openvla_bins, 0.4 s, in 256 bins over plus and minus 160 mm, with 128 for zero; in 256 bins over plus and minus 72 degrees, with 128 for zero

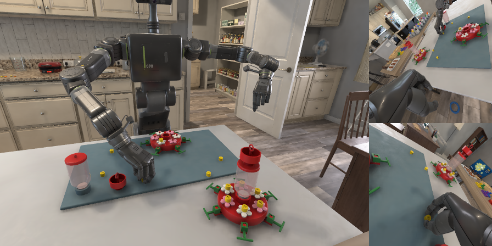R -140 187 666, -2 92 40, 96 13 -25, 10, tips 15 33 125, 24 59 126, 6 57 126, -10 40 66, -21 39 59. L 345 -74 945, -2 92 39, 46 -34 82, 16, tips 15 -25 125, 15 -69 125, 6 -43 74, -10 -41 65, -22 -39 60. Base. Camera 462, 2 -92 -39

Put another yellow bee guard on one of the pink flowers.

129 119 126 128 128 128 0 128 132 127 128 126 127 128 126 128 128 128 124 128 128 126 128 128 128 128 128 128 43 128 128 128 128 128 128 128 128 128 128 128 128 128 128 128 128 128 128
